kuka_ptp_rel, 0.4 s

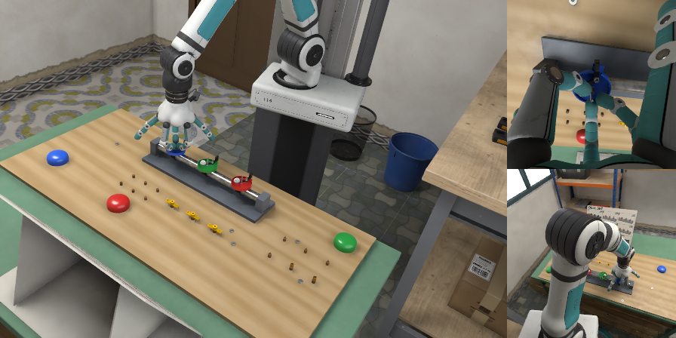R joints 32 19 123 0 38 -62, 425 -229 83, 0 0 -100, 87 50 0, 12, tips 0 -14 132, 104 -34 136, 8 11 132, -8 12 133, -105 -34 136. Torso joints 602. Base. Camera 1396 268 812, -78 -21 -58, -34 93 12

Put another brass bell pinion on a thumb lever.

PTP_REL {A1 -3.11, A2 -3.99, A3 -0.63, A4 0.01, A5 4.64, A6 3.09}
GRIP(12.0)
SET_index({index_x 4.0, index_y -1.0, index_z -3.2})
SET_little({little_x -4.3, little_y -1.1, little_z -4.2})
